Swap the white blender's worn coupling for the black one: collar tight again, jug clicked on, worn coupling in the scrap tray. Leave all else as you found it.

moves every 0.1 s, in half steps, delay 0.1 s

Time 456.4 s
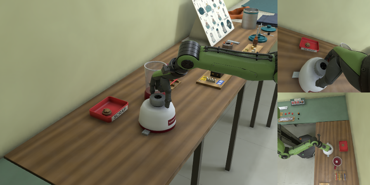C529 R522637490494600496449500586049t515503624i515591625m506544574r490541565e611591456

R523500489
R529500487500498500500i500496500
R534500480i500493501
R532498473500494500500i501490501
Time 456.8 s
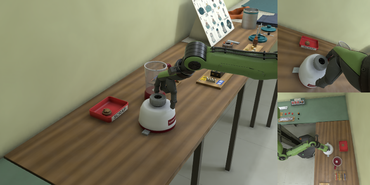C529 R527637489494600497448500586053t515503624i514598624m506544574r490540566e616590456

R525498466500490500500i502487502
R509498457500484500500i504487502
R494498454500482500500i505488502
R474500457499482502500i505493501
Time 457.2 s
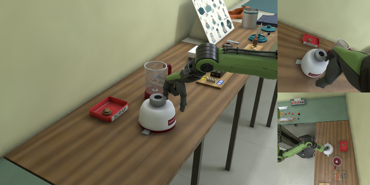C529 R533637483495600496444500583049t515503624i512591625m506544574r490540566e623588455

R459502465499484502500i504501501
R451504482500488500500i503508500
R454504499i502511500
R461506513500500500500i500515500
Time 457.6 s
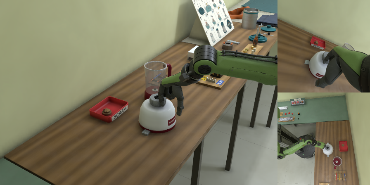C529 R527637477495600496436500577042t515503624i517577626m506544574r490540566e619592449

R467504525500506500500i500518499
R479504536500510500500i499518499
R493504544500514500500i498514498
R510502544500518500500i496508498
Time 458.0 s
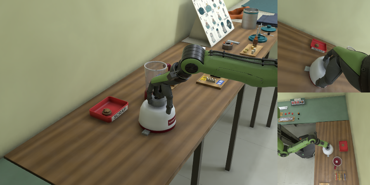C529 R520637479495600496436500577048t515503625i520588626m506544574r490540566e611594450

R523500536500518500500i496502499
R532498521500514500500i496498500
R537498507500508500500i496494500
R538500495i496492501
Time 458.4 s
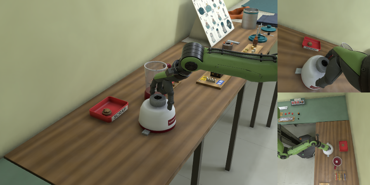C529 R524638488494600496447500585054t515503624i516601624m506544574r490540566e613591455

R536500484500498500500i498489501
R530498472500492500500i500488502
R520498462500486500500i502487502
R500498456500484500500i503487502
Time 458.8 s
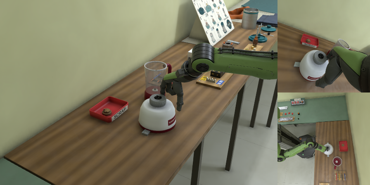C529 R532638486495600496446500584053t515503624i511597623m506544574r490540566e622589455

R481498454499482502500i504490502
R461500462499482502500
R453502476500486500500i503503501
R453504493i502509500
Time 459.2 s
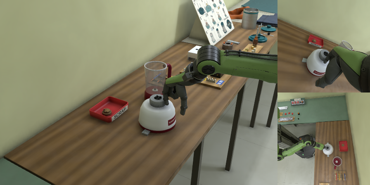C529 R531637478495600496438500578043t515503624i514578626m506544574r490540566e622590451

R455504507i501514500
R460504521500502500500i500518499
R469504532500506500500i499521499
R479504542500512500500i498520498
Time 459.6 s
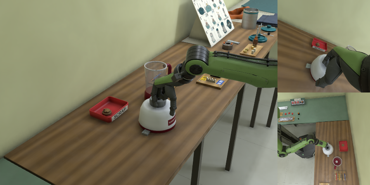C529 R523637477495600496435500576042t515503624i518577626m506544574r490540566e614594449

R487502545500514500500i497513498
R489500542500512500500
R487496532501506498500i497497500
R488496516506492492500i498492501
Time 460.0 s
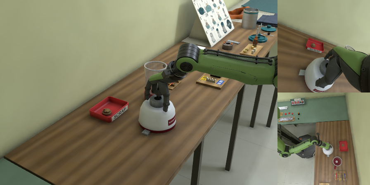C529 R518638487495600496442500582054t515503624i517600624m506544574r490540566e608593452

R495498504512476487500i499491501
R503498500516464482500
R506498499520458480500
R504498498523454482500
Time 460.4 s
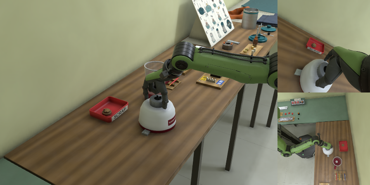C529 R518638489504600504431500572049t515503624i515591625m506544574r490540566e605593453

R504500498525452483500
R504500498525454486500
R506500499524456488500
R504500501521462491500
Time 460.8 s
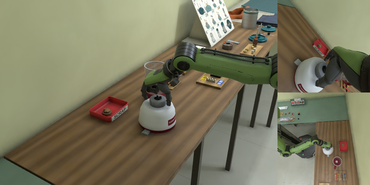C529 R519637489512596524410500544049t515503624i515590625m506544574r490540566e607593452

R503500500517470493500
R501500498512480497500
R500500500508486499500
hold
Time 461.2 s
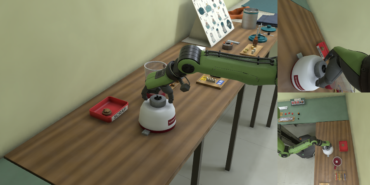C529 R519637490510591539403500523049t515503624i515590625m506544574r490540566e610593452

hold
hold
R498504499t500505500i500494500
R500506497
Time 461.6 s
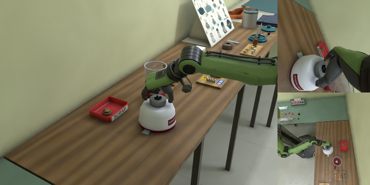C529 R519637490509591541402500520049t515503624i515590625m506544574r490540566e611593452

R501504498i500494500
Rt500504500i500494500
Rt500504500i500495500
Ri500495500
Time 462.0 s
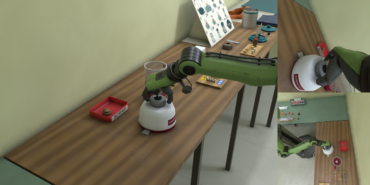C529 R519638490509591541402500520039t515509624i515583625m506544574r490540566e611593451

Rt500504500i499500500
R500500500t500504500
Rt500504500i500494500
Rt501517498i502479497m500500498r500501498
R499500502497504500500t502530494i504467493m500500497r500500497
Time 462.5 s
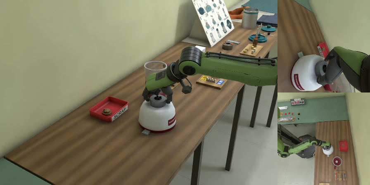C529 R520638490509591541402500520036t515512625i514582625m506544574r490540566e611593451

R499500502493512503500t503535491i505464490m500500497
R499498502486524505500t503537490i505463489m500500497r500500497
R499498504481534506500m500500497r500500497
R499498504477542508500m500500497
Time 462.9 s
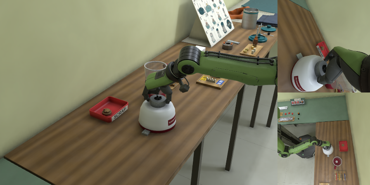C529 R519638490510593535404500529033t514513624i516579625m506544571r491540563e610593452

R499498504477546511500m500500497r500500497
R499498504478546514500
R502500504479544515500t505536490m500500497r500501497
R500500503483538513500
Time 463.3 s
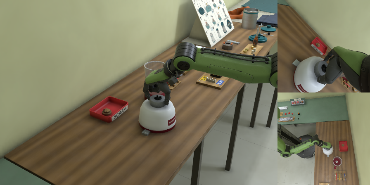C529 R519638491511598516418500558033t513514624i517579625m506544567r491540559e607593454

R502500501487530511500t507536491m500500497r499501498
R502500501491522509500
R502500501494514505500t509536490m500501498r499501499
R501500498496508502500
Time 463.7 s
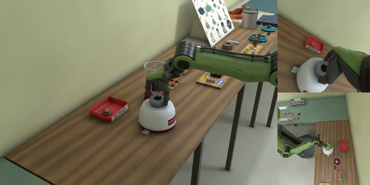C529 R519638491504600504433500575033t511513624i518579625m506544564r490541557e607592455

Rt510537490r500501499
hold
hold
Rt510536490r500501500
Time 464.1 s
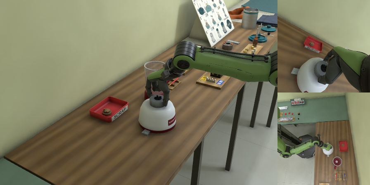C529 R520638491503600502436500577033t512514624i518579625m506545563r489543556e607592455

hold
Rt511537490
hold
hold
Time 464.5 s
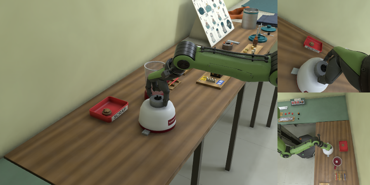C529 R520638491503600503436500576033t513514624i518579625m506545563r489543556e607592455

R500500497498506503500
R500500497496510505500
R501500498491518509500t511537490
R501500498489524515500
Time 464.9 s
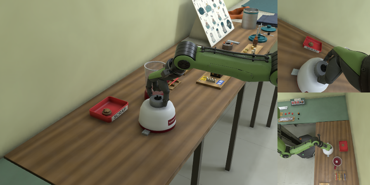C529 R520638491501600501439500579033t514514624i518579625m506545563r489543556e607592455

R504500498487528518500
R504500498488530521500
R503500500489526519500t512536490
R504500498490520517500
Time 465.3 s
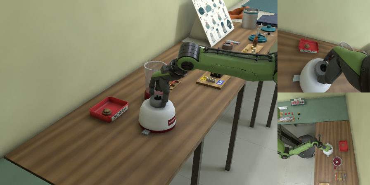C529 R520638491487599494455500589033t514514624i518579625m506545563r489543556e610592455

R501500498492516514500
R501498498496510509500t514536490i501463489
R501498498496506505500
hold
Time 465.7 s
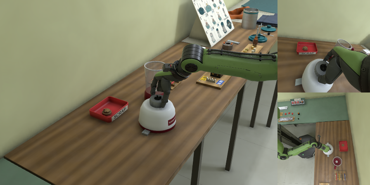C529 R520638491479597491462500592033t512515624i518580626m506545563r489543556e613591456

Rt517535490
hold
Rt513527494i501471493
R502496501t504509499i499490499
R502492501t500499500i500501500
R502492501500504500500t500498500i500502500
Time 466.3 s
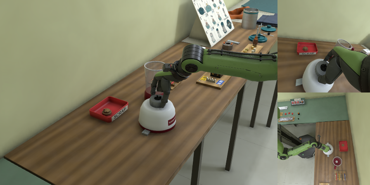C529 R520638491478597491462500593033t512515624i516582626m506545563r489543556e613591456

Rt500496500i500502500
Rt500496500i500503500
Rt501488500i499511500m500499505r500498504
Rt502490500i499509500m500500506r501497506
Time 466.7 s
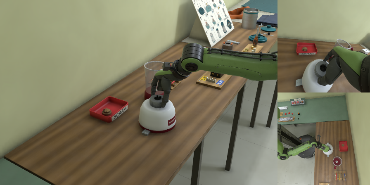C529 R520637491478597491463500593040t512510624i516585626m506545563r489543556e613591456

Rt502494500i499504500m500500506r501497507
Rt502499500i499498500m500500506r500499506
R499500502m500499505r500500504
Rm500499504
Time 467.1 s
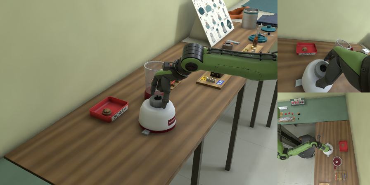C529 R520637491478597491464500593050t514502624i515591626m506544571r490540564e613591456

Rr500500501
Rm500500501r500500501
hold
R500492500500502500500t500491500i500509499
R500478500500506500500t500485499i500515498
R505456504501512498500
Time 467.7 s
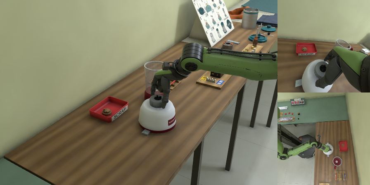C529 R520637491478597491464500593052t515501624i515592626m506544574r490540566e613591456

R513434512501518496500
R513432527506516485500
R502450548509502467500
R491470557513484458500
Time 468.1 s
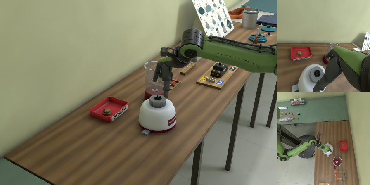C529 R522625494482598495474500597072t515488623i515606624m506544574r490540566e611588461

R485484551512470459500
R490492542513460465500
R494494535517454470500
R497494532519454474500
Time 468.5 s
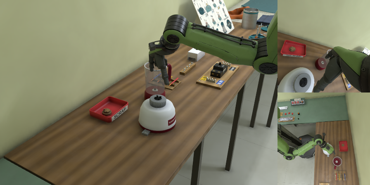C529 R520621505511599505456501590072t515488623i515606624m506544574r490540566e598587466

R493496530518454476500
R492498529521452478500
R493498527521452481500
R497496528523454482500
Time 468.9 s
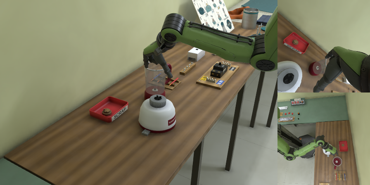C529 R520619513524594524428500569072t515488623i515606624m506544574r490540566e598585469

R498496530526454484500
R497498532528454486500
R497500532528456488500
R495498531527460490500
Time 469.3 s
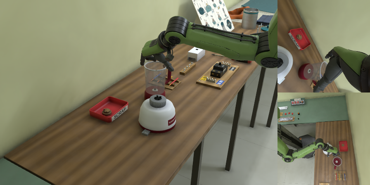C529 R519618520522584549409500541072t515488623i515606624m506544574r490540566e602584471

R497498528524466495500
R499498522520474497500
R499500514511484498500
R499498509506492499500
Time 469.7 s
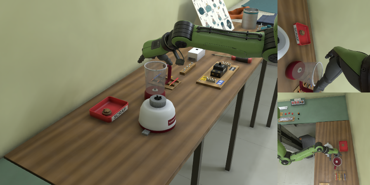C529 R518618527511573568401500516072t515488623i515606624m506544574r490540566e607581473

R500500503503496500500
R500500500
hold
hold
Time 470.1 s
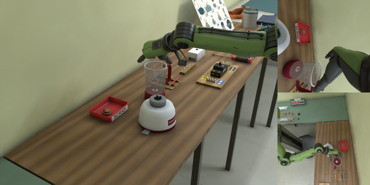C529 R518618528509571570401500512072t515488623i515606624m506544574r490540566e608581474

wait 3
Ri501500500m500500501
Ri502500500m500501512r500499505
Ri504501500m499510532r499501525
Ri505502500m498539547r498527550
Rm498559538r497554550
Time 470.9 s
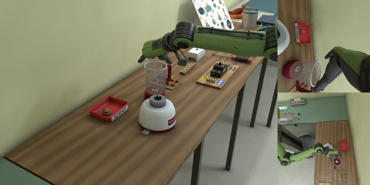C529 R518618528509571570401500512071t515488623i517603625m506544587r490539573e608581474

Rm499546519r498564530
Rm500527502r500539508
Rm500512500r500520498
Rr500507498
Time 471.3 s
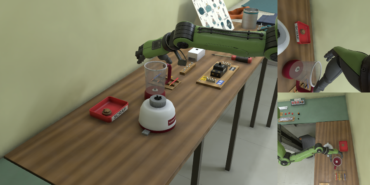C529 R518618528509571570401500512096t515488623i521606624m504599625r487599623e608581474

hold
hold
R502510504r500501500
R504522508500498500500
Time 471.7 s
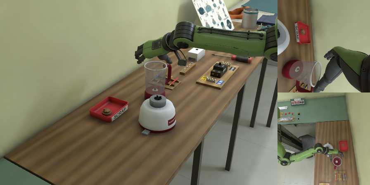C529 R518618528509571570401500512096t515488623i521606624m504606626r487606621e608581474

R505538516500496500500
R506550522500494500500
R508554523
R508548520499496502500
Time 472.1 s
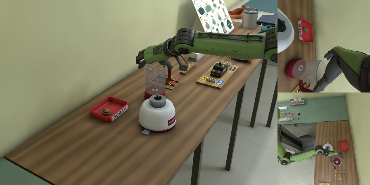C529 R519625531507571570401500510096t515488623i521606624m504607626r487607621e608582473

R502532514
R501520508
R499510504
hold
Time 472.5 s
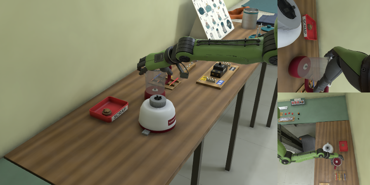C529 R520633535506571570400500508096t515488623i521606624m504607626r487607621e607583471

hold
hold
R502502501t500509501i500496501m500495499r500494500
R502506501500498500500
Rt500508501i500494501m500495500
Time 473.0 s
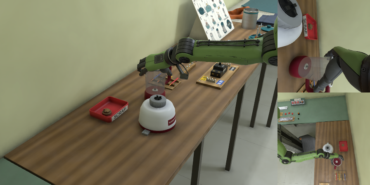C529 R520634535506571570400500508096t515492624i521603625m504604625r487604621e606583471

Rt500506500i500494500m500494500r500494500
Rt500506500m500494500r500494500
Rt500506500i500496500m500495500r500494500
Rt500501500i500495500m500494500r500494500
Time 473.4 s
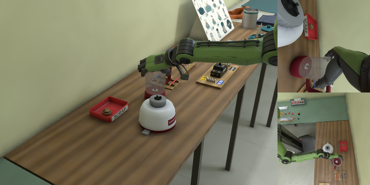C529 R520634535505571570400500508082t515500624i521596625m504597625r488596621e606583471

R498500499i500498500m500494500r500494500
Rt500503500i500499500m500499500
Rt501528499i500489501m500496500
Rt503550492i500475500m500489500r500494500
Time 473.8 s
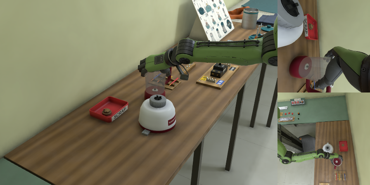C529 R519634535505571570400500508080t515499624i521594625m504594625r487591621e606583471

R501496498t505564481i500464497m500482498r500491500
R500486500500502500500t505561482r501489500
R498472499500504500500t505561481i499462496m500480498
R499448492500506500500
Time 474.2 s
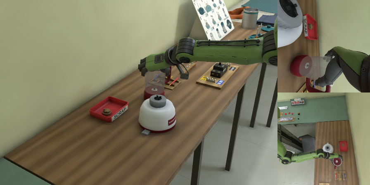C529 R520633535506571570400500509075t517504625i521594625m504594625r487591621e607583471

R498426482500508500500t502561480
R498412469500510500500
R498408454500510500500
R499414440
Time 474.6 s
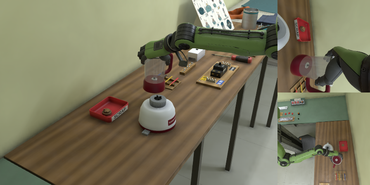C529 R519617530510571570401500515075t518504625i520594625m504594625r487591621e609580475

R500424428500500500500
R501448414500488500500
R503470404501478498500t500561480m501480498
R504488399501474498500
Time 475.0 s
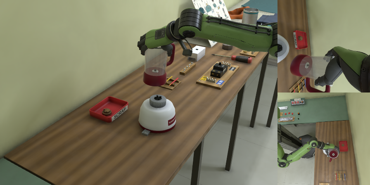C529 R519604516509571570401499513075t518504625i520594625m504594625r487591621e612579475

R504496402500472500500
R502502415500474500500
R502506432500480500500
R500510456500486500500
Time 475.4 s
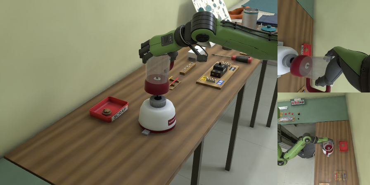C529 R520603495494570571400500491075t517504624i520594625m504594625r487591621e617583468

R500512476500492500500
R501510488
R501504496
R500500497500500500500t500561480i500462496
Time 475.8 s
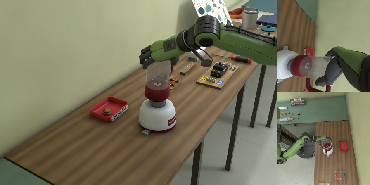C529 R520605490490571570401500486075t516504624i520594625m504594625r487591621e619585463

hold
hold
R500498500
hold
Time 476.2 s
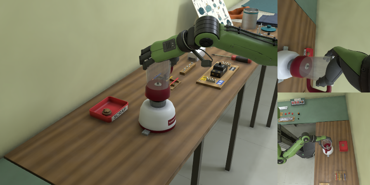C529 R520605490490571570401500486075t514504624i521594625m504594625r488592621e619586463

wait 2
R501500498
R501502498500498500500
R503506500
R503508500500498500500t504561481
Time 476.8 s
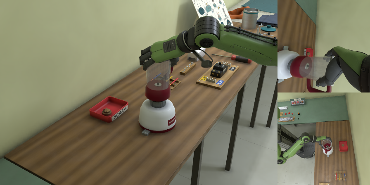C529 R520605490490571570401500486075t514504624i521594625m505594625r488592621e619585463

R503510500500498500500
R501510498500498500500
R500510497500498500500
R501510498500498500500
